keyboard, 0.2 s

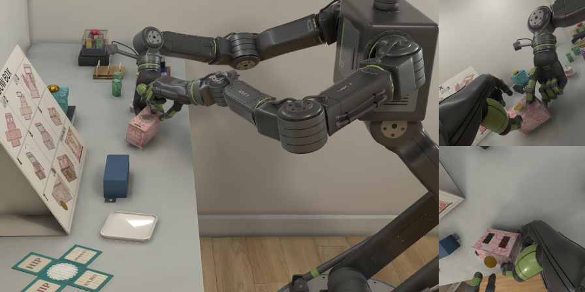R -150 698 1730, 32 32 -89, -28 93 23, 32, tips 15 20 124, 15 89 125, 6 45 63, -10 43 56, -22 42 51. L -133 654 1682, -49 81 31, 75 58 -32, 27, tips 15 -22 124, 15 -84 126, 7 -44 75, -10 -40 66, -21 -39 60. Base. Camera 1576, 1 41 91, 100 -4 0

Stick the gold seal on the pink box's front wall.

R> x15 L> d4 f8 s1 i2 j4 x5 index 0 9 0
